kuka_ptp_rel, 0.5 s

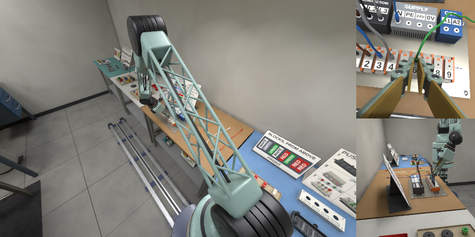R joints -11 57 98 -61 36 134, 888 -13 79, 18 -49 -85, -93 -36 1, 8. Torso joints 227. Base. Head -20 44. Camera 57 182 861, 67 -25 -70, -34 -94 0

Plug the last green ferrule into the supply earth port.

PTP_REL {A1 -0.31, A2 -0.65, A3 0.31, A4 0.59, A5 0.28, A6 -0.38}
GRIP(18.4)
